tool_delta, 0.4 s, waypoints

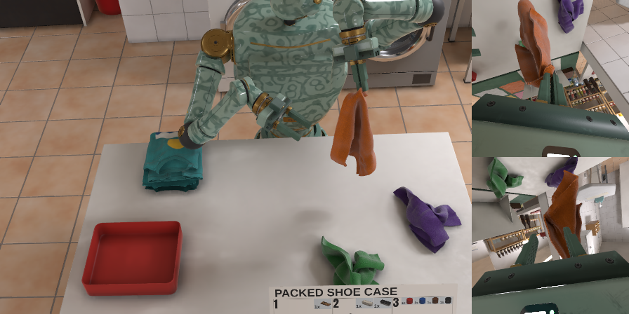R 99 1186 1284, 78 30 -54, 57 0 82, 49. L 257 1026 1266, 15 82 -55, 86 -38 -33, 4. Base. Camera 1455, -5 71 71, 100 8 0

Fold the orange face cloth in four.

R500500500 L500500500500500500496 B500500500
